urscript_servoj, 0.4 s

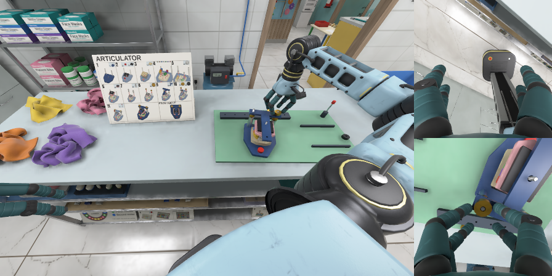R joints 89 97 -81 96 -89 98 110, 364 -547 129, 0 0 -100, 36 93 0, 31, tips 18 -24 131, 19 24 131, -19 24 131, -19 -23 131. L joints 125 65 -101 128 -65 98 -27, 350 216 214, 0 0 -100, 0 -100 0, 112, tips 19 66 131, 19 -66 131, -19 -66 131, -19 66 131. Torso joints 676. Base. Head -33 50. Camera 117 -44 512, 54 -35 -76, -55 -84 0
servoj([1.5476, 1.7016, -1.4118, 1.6757, -1.5510, 1.7049, 1.9194]) # right
rq_move(184) # right
set_thumb([0.018, -0.024, 0.131]) # right
set_index([0.019, 0.024, 0.131]) # right
set_middle([-0.019, 0.024, 0.131]) # right
set_ring([-0.019, -0.023, 0.131]) # right
servoj([2.1842, 1.1305, -1.7580, 2.2254, -1.1393, 1.7066, -0.4696]) # left
rq_move(0) # left
set_thumb([0.019, 0.066, 0.131]) # left
set_index([0.019, -0.066, 0.131]) # left
set_middle([-0.019, -0.066, 0.131]) # left
set_ring([-0.019, 0.066, 0.131]) # left
set_torso([0.676])
set_base([0.000, 0.000, 0.0000])
set_head([-0.5803, 0.8677])

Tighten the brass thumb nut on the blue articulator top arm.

servoj([1.5805, 1.7164, -1.4372, 1.7519, -1.5462, 1.7096, 0.9392]) # right
set_thumb([0.018, -0.025, 0.131]) # right
set_index([0.019, 0.023, 0.131]) # right
set_ring([-0.019, -0.024, 0.131]) # right
servoj([2.1862, 1.1297, -1.7563, 2.2238, -1.1363, 1.7090, -0.4697]) # left
set_torso([0.675])
